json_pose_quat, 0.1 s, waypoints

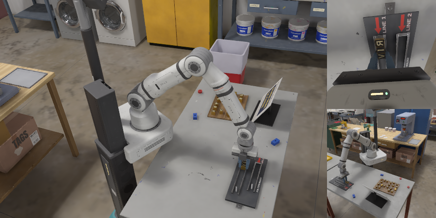R 286 -478 37, 0 -1 -100, 48 -88 0, 21. Base. Camera -590 -1168 1244, 44 66 -61, 79 -60 -9
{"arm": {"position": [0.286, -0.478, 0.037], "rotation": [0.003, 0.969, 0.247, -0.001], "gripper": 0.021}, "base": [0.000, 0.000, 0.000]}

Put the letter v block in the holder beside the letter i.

{"arm": {"position": [0.286, -0.478, 0.035], "rotation": [0.003, 0.968, 0.251, -0.001], "gripper": 0.031}, "base": [0.000, 0.000, -0.001]}
